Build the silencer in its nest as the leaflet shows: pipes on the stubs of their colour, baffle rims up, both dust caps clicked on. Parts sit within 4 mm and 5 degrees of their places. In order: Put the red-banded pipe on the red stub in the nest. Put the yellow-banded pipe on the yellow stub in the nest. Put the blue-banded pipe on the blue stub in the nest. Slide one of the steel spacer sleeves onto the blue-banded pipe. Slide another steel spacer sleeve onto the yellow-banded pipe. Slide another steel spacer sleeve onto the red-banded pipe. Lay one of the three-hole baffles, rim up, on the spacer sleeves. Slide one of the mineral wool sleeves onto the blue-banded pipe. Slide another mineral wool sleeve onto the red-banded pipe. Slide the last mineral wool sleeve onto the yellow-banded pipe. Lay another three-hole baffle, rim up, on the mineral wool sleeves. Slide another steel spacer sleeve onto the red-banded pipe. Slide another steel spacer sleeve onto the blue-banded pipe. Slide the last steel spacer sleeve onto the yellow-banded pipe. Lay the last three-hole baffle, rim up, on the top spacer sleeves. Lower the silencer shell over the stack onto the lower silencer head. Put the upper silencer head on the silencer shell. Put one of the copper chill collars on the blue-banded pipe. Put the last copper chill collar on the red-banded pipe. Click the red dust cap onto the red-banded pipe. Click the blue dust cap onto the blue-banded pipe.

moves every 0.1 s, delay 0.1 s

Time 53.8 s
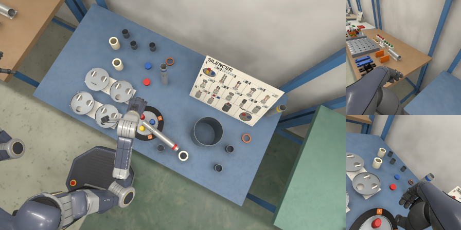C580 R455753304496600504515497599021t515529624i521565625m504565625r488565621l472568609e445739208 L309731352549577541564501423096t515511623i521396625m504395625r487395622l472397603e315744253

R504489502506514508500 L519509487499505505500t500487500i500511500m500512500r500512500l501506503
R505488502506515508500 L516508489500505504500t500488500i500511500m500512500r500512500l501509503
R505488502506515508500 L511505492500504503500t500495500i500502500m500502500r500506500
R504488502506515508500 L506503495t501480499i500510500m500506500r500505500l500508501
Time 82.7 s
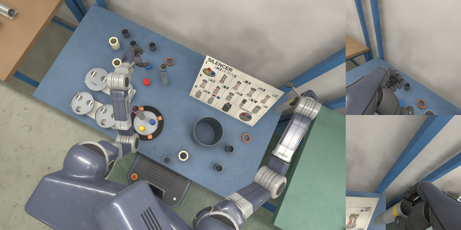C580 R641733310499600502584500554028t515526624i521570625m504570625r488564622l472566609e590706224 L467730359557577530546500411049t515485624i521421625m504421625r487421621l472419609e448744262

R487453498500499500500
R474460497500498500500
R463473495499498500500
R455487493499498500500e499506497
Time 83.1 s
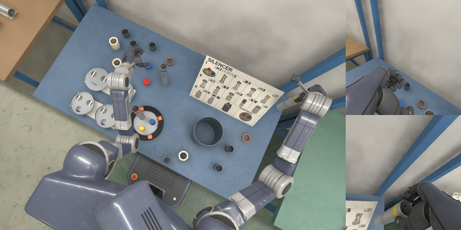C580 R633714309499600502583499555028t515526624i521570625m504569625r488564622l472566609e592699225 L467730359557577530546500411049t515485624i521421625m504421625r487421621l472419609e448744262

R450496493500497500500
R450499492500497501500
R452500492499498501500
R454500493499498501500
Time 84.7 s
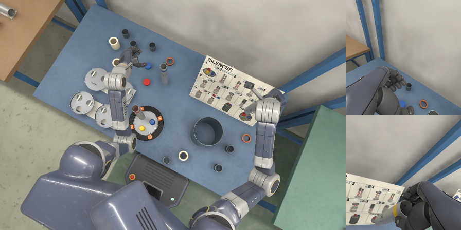C580 R591713303499600501579500561028t515526624i521570625m504569625r488564622l472566609e584708224 L462730359557577530546500411049t515485624i521421625m504421625r487421621l472419609e444744262

B473538501
B470544501
Rt501525492 B467548501
B465552501
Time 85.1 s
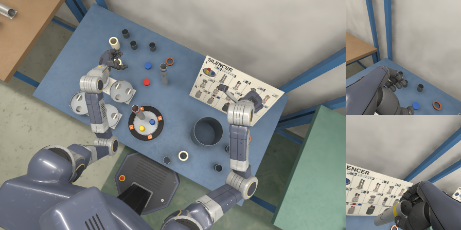C580 R568713301499600501579500561028t515526624i521570625m504569625r488564622l472566609e564708222 L439730356557577530546500411049t515485624i521421625m504421625r487421621l472419609e424744259

B463554501
B463554500
B463553500
B464552501
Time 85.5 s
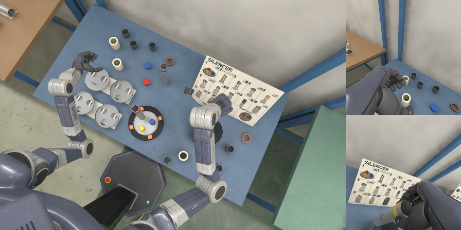C580 R539713298499600501579500561028t514526624i521570625m504570625r488564622l472566609e536708219 L410730352557577530546500411049t515485624i521421625m504421625r487421621l472419609e395744256

R500499499 B467548501
B470544501
B474538501
B478532501
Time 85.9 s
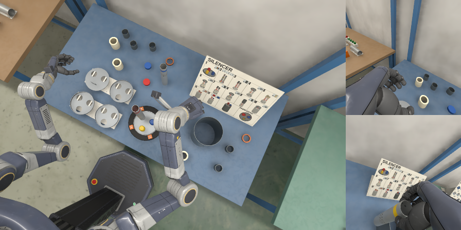C580 R513712295499600501579500561028t514526624i521570625m504570625r488564622l472566609e509708216 L383730349557577530547500412049t515485624i521421625m504421625r487421621l472419609e369744252

B483524500
B489517500
B495508500
hold
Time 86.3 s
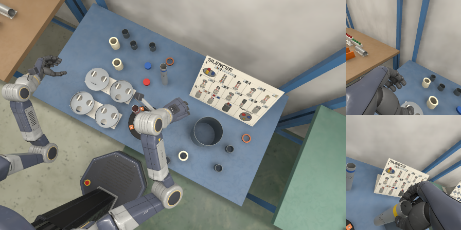C580 R501712294500600501579500562028t514526624i521570625m504570625r488564622l472566609e495708215 L371730348557576530547500412049t515485624i521421625m504421625r487421621l472419609e355744251

hold
hold
hold
hold
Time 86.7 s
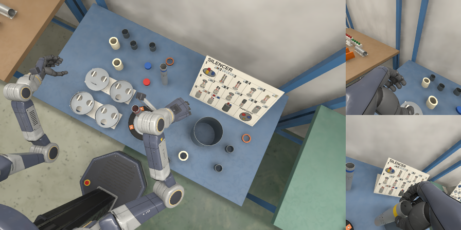C580 R502713294499600501579500562028t514526624i521570625m504570625r488564622l472566609e495708214 L373730348557577530547500412049t515485624i521421625m504421625r487421621l472419609e355744251

hold
hold
hold
hold
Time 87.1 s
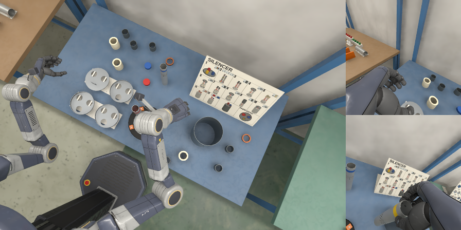C580 R501713293499600501579500562028t514526624i521570625m504570625r488564622l472566609e495708214 L372730348557577530547500412049t515485624i521421625m504421625r487421621l472419609e354744251

R498500498
R491506494
R483514491500499500500
R473521491500498500500
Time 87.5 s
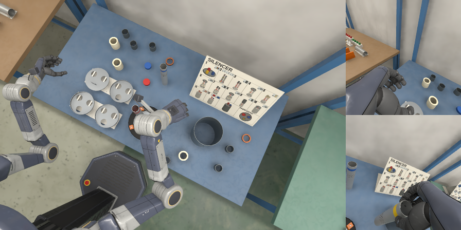C580 R499715292499600501579500562028t514526624i521570625m504570625r488564622l472566609e494709214 L372730348557577530547500412049t515485624i521421625m504421625r487421621l472419609e355744251

R466526492
R462529494500498500500
R460529494
R460529494500498500500e486518495
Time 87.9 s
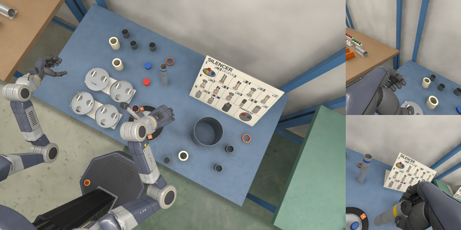C580 R484728289499600502577500564028t514526624i521570625m504570625r488564622l472566609e489719211 L372730348557577530547500412049t515485624i521421625m504421625r487421621l472419609e355744251

R461529494499498500500e486516495
R461529493499498500500e484516496
R461529493500498501500e483516495
R465528494500498501500e484515495
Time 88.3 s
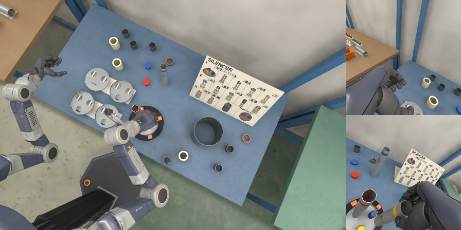C580 R467741287499600501575500566028t514526624i521570625m504570625r488564622l472566609e482727209 L372730348557577530547500412049t515485624i521421625m504421625r487421621l472419609e354744250

R471526495500498500500e486513495
R482522497e491509494
R493516498
R499508499
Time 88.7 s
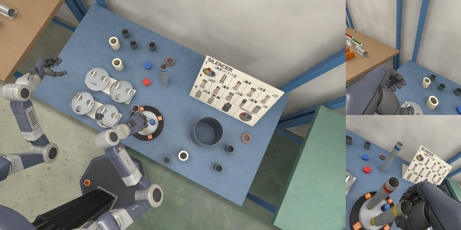C580 R456752286499600501573500568028t514526624i521570625m504570625r488564622l472566609e475733206 L372730348557577530547500412049t515485624i521421625m504421625r487421621l472419609e355744251

hold
R500499499
hold
hold
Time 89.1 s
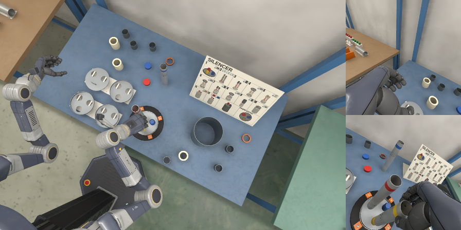C580 R456754286499600501574500568028t514526624i521570625m504570625r488564622l472566609e475733205 L372730348557577530547500412049t515485624i521421625m504421625r487421621l472419609e355744251

R499502498501500499500
R498505498502500498500
R498506499502500499500
R499508499
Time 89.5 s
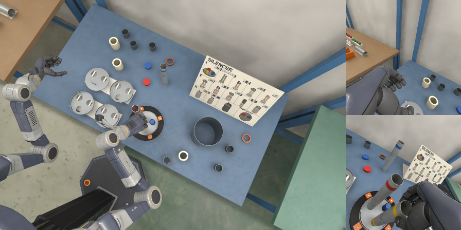C580 R456756286500600503573498568028t514526624i521570625m504570625r488564622l472566609e474734204 L372730348557577530547500412049t515485624i521421625m504421625r487421621l472419609e355744251

R500512499
R499516499
R499516499
R500513498
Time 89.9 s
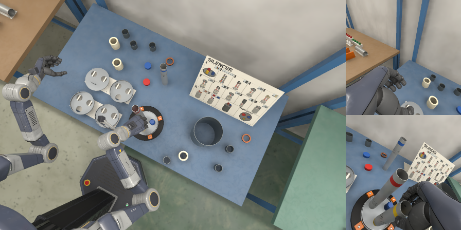C580 R456762286500600503574498568028t514526624i521570625m504570625r488564622l472566609e472736201 L372730348557577530547500412049t515485624i521421625m504421625r487421621l472419609e355744251

R500510498e500502496
R500507499e501500498
R500503499t502524492m501490496e500500499
hold
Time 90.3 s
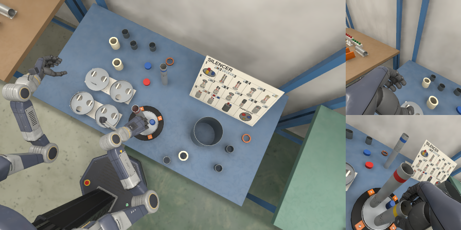C580 R456767286500600503573498568028t514526624i521570625m504570625r488564622l472566609e471738198 L372730348557577530547500412049t515485624i521421625m504421625r487421621l472419609e355744251

hold
R499499499
Rt501518495i499487497m501493498
Rt500506499i500495499m500498499
Rt500499500i500501500m500501500r500501500l500501500
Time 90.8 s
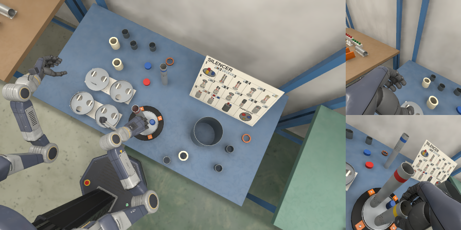C580 R456767286500600503574498568029t514526624i521570625m504570625r488564622l472566609e471738198 L372730348557577530547500412049t515485624i521421625m504421625r487421621l472419609e355744251

Rt500498500i500502500m500502500r500503500l500503500
Rt500498500i500503500m500503500r500504500l500504500
Rt500497500i500504500m500504500r500505500l500505500
Rt500491500i500508500m500508500r500512500l500511500
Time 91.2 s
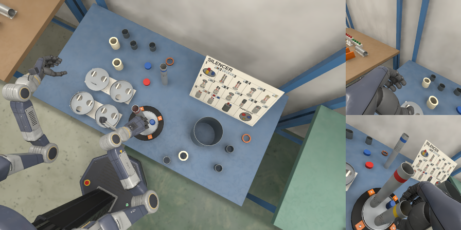C580 R456767286500600503574498568035t514523624i521573626m504572625r488567622l472569609e471738198 L372730348557577530547500412049t515485624i521421625m504421625r487421621l472419609e355744251

R500500499t501492500i500505500m500505500r500511500
Rm500503500l500508500
hold
hold
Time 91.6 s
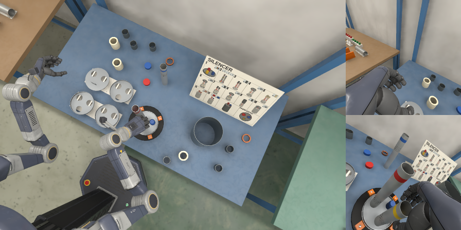C580 R456767286500600503574498568049t515515624i521579626m504578625r488579622l472581609e471738198 L372730348557577530547500412049t515485624i521421625m504421625r487421621l472419609e355744251

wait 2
R498493487
R497486476
R497478470e498504484
R498472470e501502488
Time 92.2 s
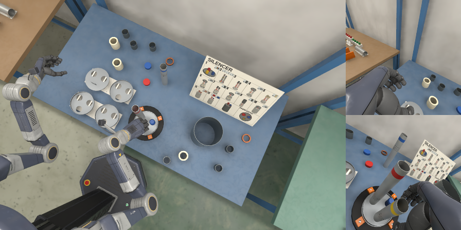C580 R455764281500600503574498568050t515515624i521581626m504578625r488579622l472581609e470739194 L372730348557577530547500412049t515485624i521421625m504421625r487421621l472419609e355744251

R506469481502502503500i500496500e505499495
R518470495503504506500
R530480508505506509500
R537493516507508512500
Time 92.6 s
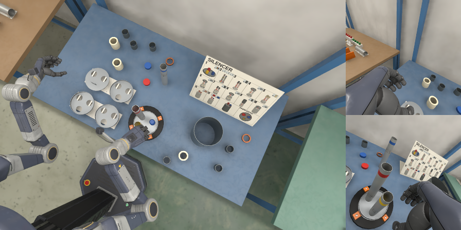C580 R458751273496600507576499565049t515515624i521579626m504578625r488579622l472581609e472739191 L372730348557577530547500412049t515485624i521421625m504421625r487421621l472419609e355744251

R539499515507509512500
R538499510508510512500
R537499507508510512500
R535500506508509512500e503498493
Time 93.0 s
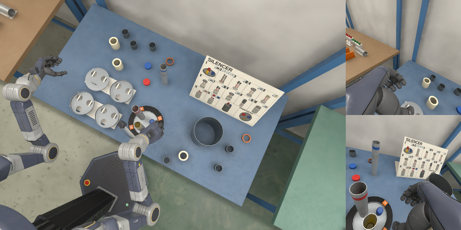C580 R474749280479596519583507555049t515515624i521578626m504578625r488579622l472581609e472739188 L372730348557577530547500412049t515485624i521421625m504421625r487421621l472419609e355744251

R534500508508508512500
R531501509507508511500
R524500507505506508500
R516499505503504505500
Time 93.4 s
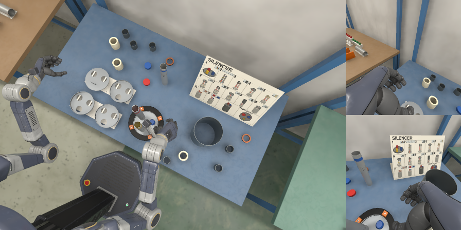C580 R489749284465588533587518545049t515515624i521578626m504578625r488579622l472581609e474738186 L372730348557577530547500412049t515485624i521421625m504421625r487421621l472419609e355744251

R507500502502503502500
R501499500501501500500
hold
hold
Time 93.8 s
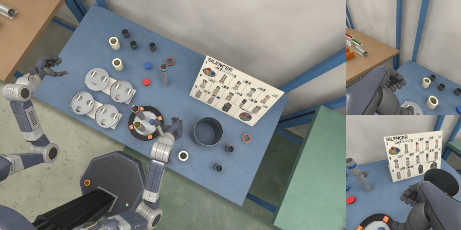C580 R493749286462585537588521542049t515515624i521578626m504578625r488579622l472581609e475737187 L372730348557577530547500412049t515485624i521421625m504421625r487421621l472419609e355744251

Ri500501500
Rt515506501i501510500m500505501r500501500
R499500499t541529493i502533494m500520502r499511501l499504499
Rt552551477i504551482m500544497r498533497l495515496
Rt536566461i504546477m500560482r496550486l492526489
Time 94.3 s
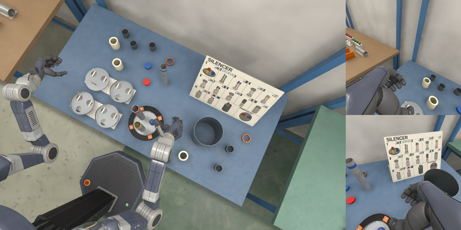C580 R493749286462585537588521542052t534522625i522592625m504586627r487582622l472582609e475737187 L372730348557577530547500412049t515485624i521421625m504421625r487421621l472419609e355744251

Rt497565455i503527482m501546481r496544482l491531482
Rt484542469m501524485r497532479l493525482
Rt488517487i501508493m500510491r499514488
Rt495505496i501506494m500507492r499507493l498507493
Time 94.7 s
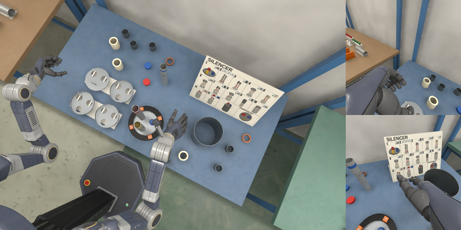C580 R493749286463585537588521542028t561599578i526638603m505646609r483637605l462616592e475737187 L372730348557577530547500412049t515485624i521421625m504421625r487421621l472419609e355744251

Rr500503497
Rt497501500i501502497m500503497 B503496500
Rt499500501i500502497 B509488500
B515479500
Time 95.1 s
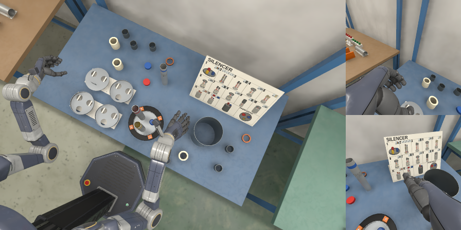C580 R494749286463585537588520542029t556604574i527641600m504653602r482645597l460623585e475737187 L372730348557577530547500412049t515485624i521421625m504421625r487421621l472419609e355744251

Ri500502497 B520471500
B525464499
Rt500500499 B530458499
B533454499
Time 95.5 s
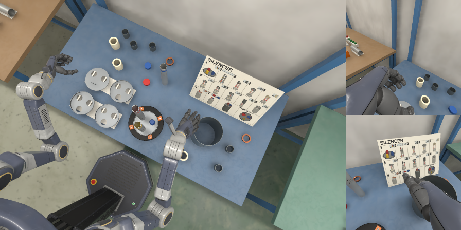C580 R509749288463585537588520542029t556603575i526641600m504654602r482645597l460623585e490737189 L388730350557577530547500412049t515485624i521421625m504421625r487421621l472419609e370744253

B535450500
B537448500
B538447500
B538447499
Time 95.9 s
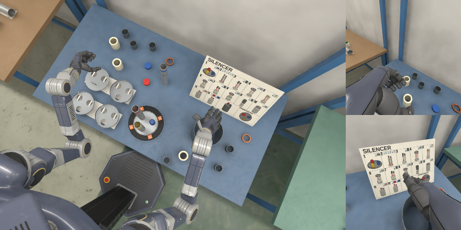C580 R535749292463585537588520542029t556603574i526641600m504654602r482645597l460623585e517737193 L414730354557577530547500412049t515485624i521421625m504421625r487421621l472419609e397744257

B537448499
B535451499
B531456500
B527462500
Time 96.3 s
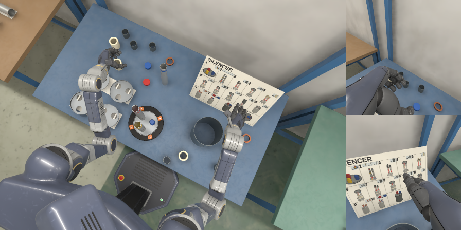C580 R565749295463585537588521542029t556603574i526641600m504654602r482645597l460623585e545737196 L444730358557577530546500411049t515485624i521421625m504421625r487421621l472419609e425744261

B523468500
B518475499
B512483499
B506492500
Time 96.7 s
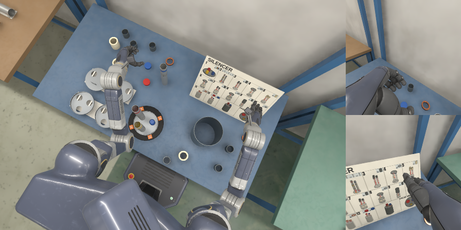C580 R583749298462585537588521542029t556603574i526641600m504654602r482645597l460623585e563737199 L462730360557577530546500411049t515485624i521421625m504421625r487421621l472419609e443744263

hold
hold
hold
hold
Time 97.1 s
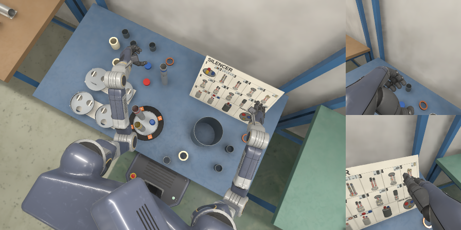C580 R584749298463585537588520542029t556603574i526641600m504654602r482645597l460623585e565737199 L463730361557577530546500411049t515485624i521421625m504421625r487421621l472419609e446744264

hold
hold
hold
hold
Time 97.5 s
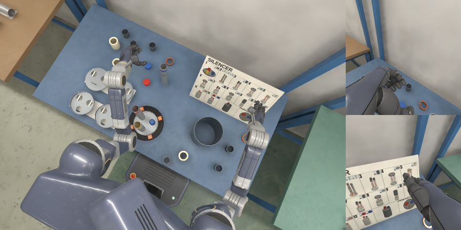C580 R585749298463585537588521542029t556603574i526641600m504654602r482645597l460623585e565737199 L464730361557577530546500411049t515485624i521421625m504421625r487421621l472419609e446744264

hold
R501499500
R514496505502502504500
R527493511505505507500
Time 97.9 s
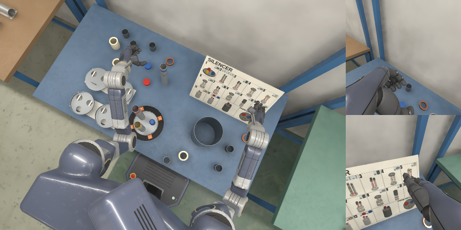C580 R585749298463585537588520542029t556603574i526641600m504654602r482645597l460623585e566737199 L464730361557577530546500411049t515485624i521421625m504421625r487421621l472419609e446744264

R535490513506507510500
R538488513507508512500
R538486513508510513500
R538486513509510513500
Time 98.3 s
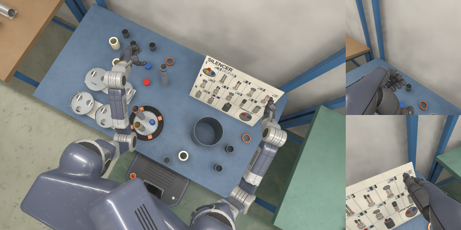C580 R599745305455575548588531536029t556603574i526641600m504654602r482645597l460623585e572732204 L464730361557577530546500411049t515485624i521421625m504421625r487421621l472419609e446744264

R537488513509510513500
R537494513508510513500e514485512
R532509511507509511500
R526525508506507508500
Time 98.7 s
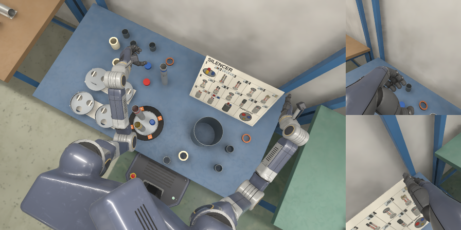C580 R616740311449558563585545528029t556603574i526641600m504654602r482645597l460623585e578726209 L464730361557577530546500411049t515485624i521421625m504421625r487421621l472419609e446744264

R515540505504505505500
R507549502502503502500
R503552501500502501500
R503548500500501501500
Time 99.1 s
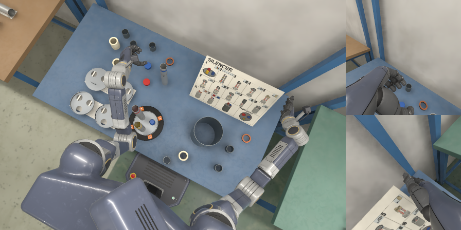C580 R624755315448549571582551525029t556603574i526641600m504654602r483645597l460623585e577727212 L464730361557577530546500411049t515485624i521421625m504421625r487421621l472419609e446744264

R501538500
R500526499500501500500
R500513499
R499504499
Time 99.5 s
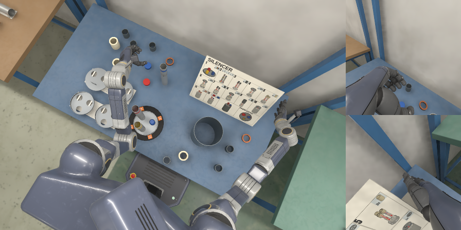C580 R626773315448547571582553524029t556603574i526641600m504654602r483645597l460623585e575727216 L464730361557577530546500411049t515485624i521421625m504421625r487421621l472419609e446744264

hold
hold
R490499502
R481499506e494506495
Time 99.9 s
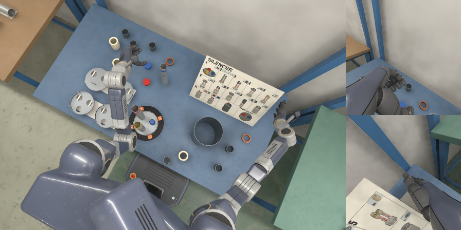C580 R626774315449548572582552524029t556603574i526642600m504654602r483645597l460623585e575727216 L464730361557577530546500411049t515485624i521421625m504421625r487421621l472419609e446744264

R481499507e495505496
R485498505e495504499
R486499505e495503500
R486499506
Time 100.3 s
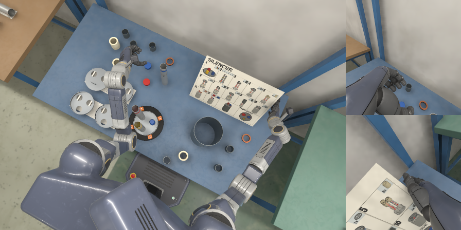C580 R618774318449548572582552524029t556603574i526642600m504654602r483645597l460623585e572730214 L464730361557577530546500411049t515485624i521421625m504421625r487421621l472419609e446744264

R486499506t498501500
R487499506
R492499503t499500501
Rt499500501
